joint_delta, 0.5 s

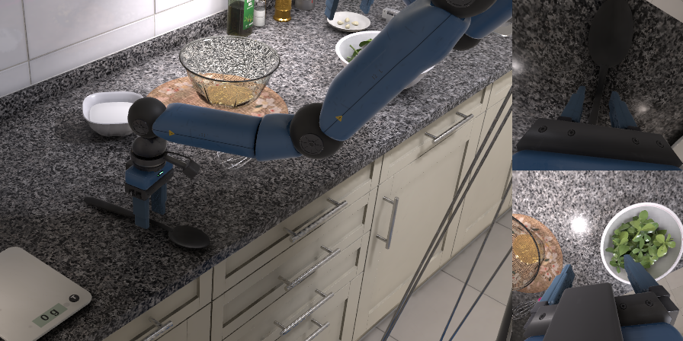R joints 9 30 90 -3 -106 10, 632 -313 221, 22 -8 -97, -34 -94 0, 94. L joints 25 26 63 0 -89 -12, 540 429 30, 0 0 -100, -22 98 0, 45. Torso joints 845. Camera -471 1336 1067, 53 -64 -56, -74 -66 6

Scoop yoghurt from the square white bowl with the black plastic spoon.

L500504470500526500483
